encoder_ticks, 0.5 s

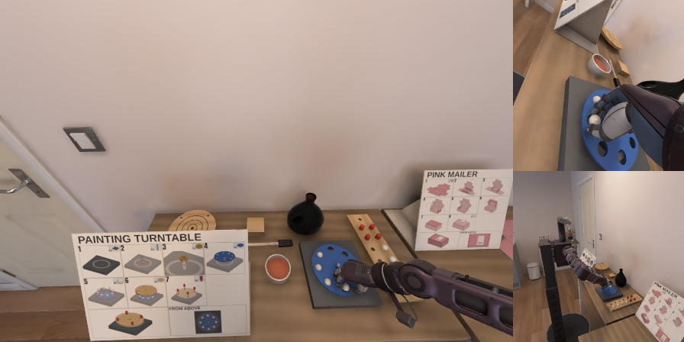R joints 12 86 -53 118 91 -24 -39, 325 -275 51, 0 0 -100, 57 82 0, 15, tips 13 24 104, 20 51 105, 5 53 105, -8 35 47, -18 34 43. Torso joints 730. Base. Camera 136 -6 643, 78 -2 -62, -3 -100 0
2186,3028,1450,3389,3083,1773,1604,15,13,24,104,20,51,105,5,53,105,-8,35,47,-18,34,43,730,0,0,2048

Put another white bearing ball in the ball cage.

2196,3063,1471,3344,3262,1746,1447,34,13,16,104,20,63,106,5,62,105,-8,35,53,-18,34,47,730,0,0,2048
